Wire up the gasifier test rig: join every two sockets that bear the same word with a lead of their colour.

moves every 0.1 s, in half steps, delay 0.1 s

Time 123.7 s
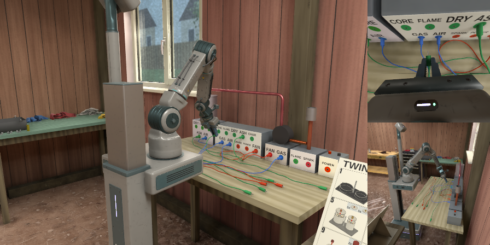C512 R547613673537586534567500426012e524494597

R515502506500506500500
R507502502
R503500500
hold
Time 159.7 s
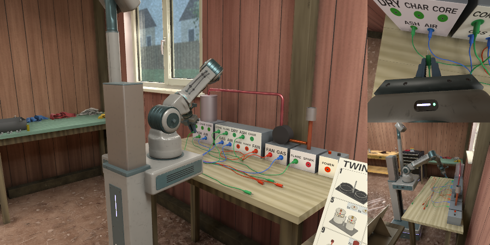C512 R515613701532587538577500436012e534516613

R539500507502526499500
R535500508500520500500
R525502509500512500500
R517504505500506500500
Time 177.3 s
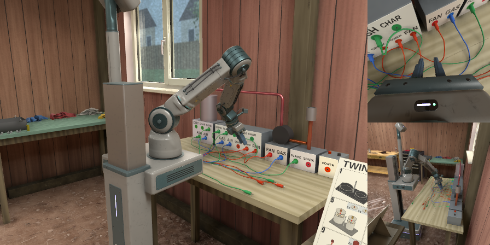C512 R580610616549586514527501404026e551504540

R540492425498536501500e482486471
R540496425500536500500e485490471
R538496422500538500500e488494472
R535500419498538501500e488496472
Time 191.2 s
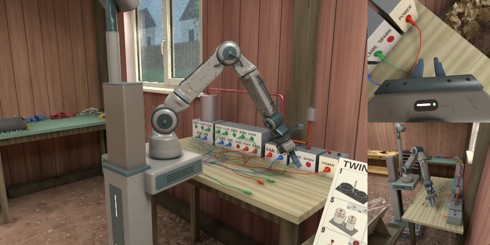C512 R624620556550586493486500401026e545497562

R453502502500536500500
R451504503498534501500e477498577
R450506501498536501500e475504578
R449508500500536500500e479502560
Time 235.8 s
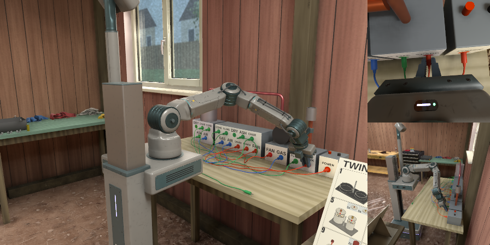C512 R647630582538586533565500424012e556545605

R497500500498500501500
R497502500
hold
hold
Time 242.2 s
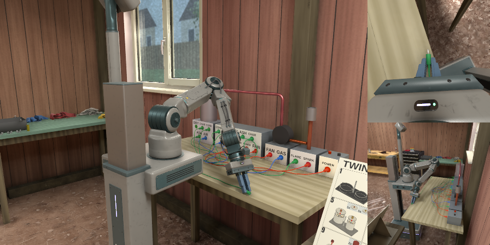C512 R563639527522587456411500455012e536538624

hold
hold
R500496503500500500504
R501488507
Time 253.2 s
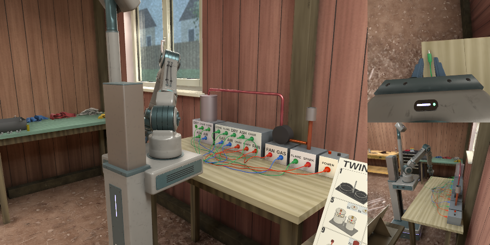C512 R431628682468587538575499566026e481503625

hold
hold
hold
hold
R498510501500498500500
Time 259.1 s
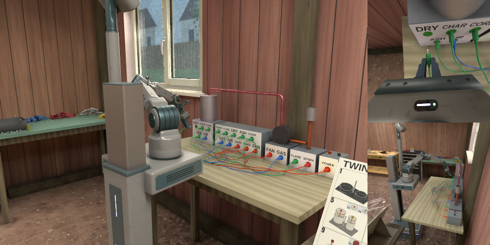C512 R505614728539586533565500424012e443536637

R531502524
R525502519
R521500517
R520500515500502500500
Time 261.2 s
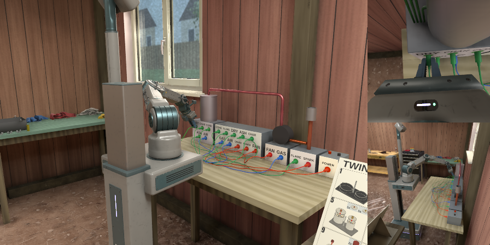C512 R516614736539586534565500424011e453541642

R500500497498500501500
R499500496
hold
R500500497
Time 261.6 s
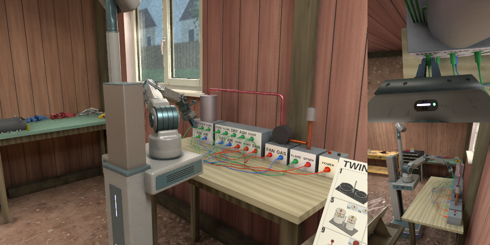C512 R516614736539586533565500424011e453541642

hold
R499502496498502501510
hold
hold
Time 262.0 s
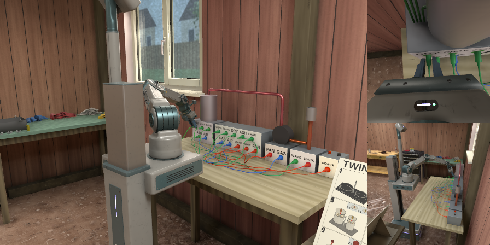C512 R515615736539586533565500424021e453541642

R500498500500500500500
R500498500
R499494496
R494488492
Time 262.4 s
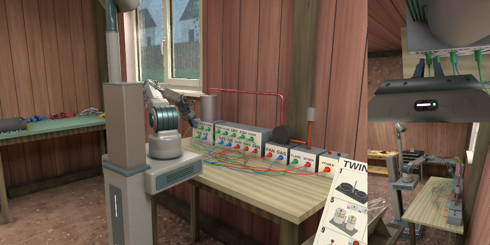C512 R515614736538586533565500424021e453540641

R486476486500500500503
R479468476
R469462464
R464458452e447454463
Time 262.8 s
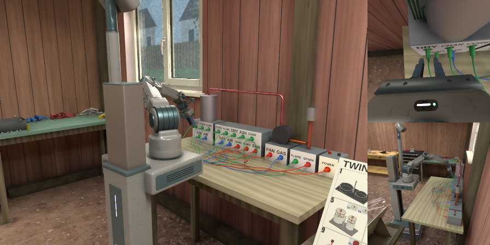C512 R510608731538586533565500424024e447533637

R462458436
R460460424500502500540
R459462415500502500540
R459464413498500501540
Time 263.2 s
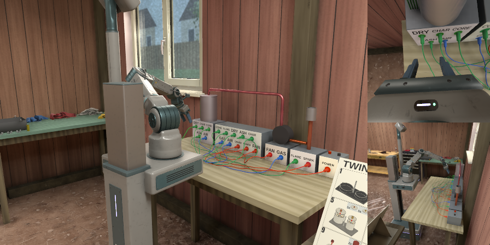C512 R502600715538586533565501424064e435520625

R464468419498500501540
R471472431498502501515
R479480451e472478458
R486488470
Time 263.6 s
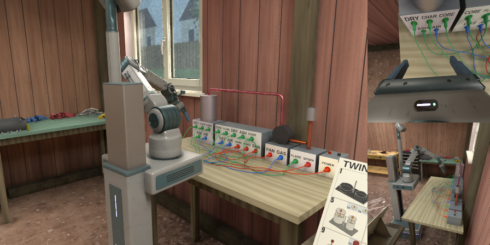C512 R495594700538587532564501424109e428510613

R493496488
hold
R500500500
hold
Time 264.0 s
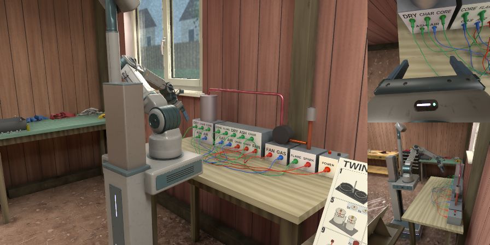C512 R494593699538587532564500423109e427510612

hold
hold
hold
hold
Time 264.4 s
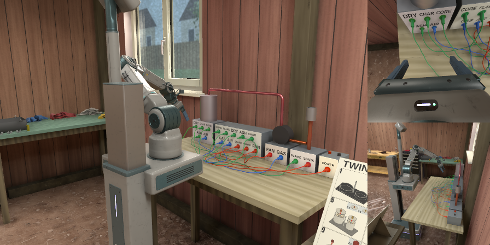C512 R494593699538587532564500423109e427510612

hold
hold
hold
hold
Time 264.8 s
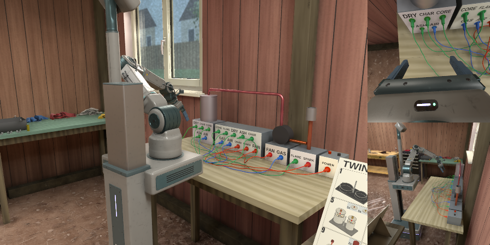C512 R494593699538587532564500423109e427510612

done
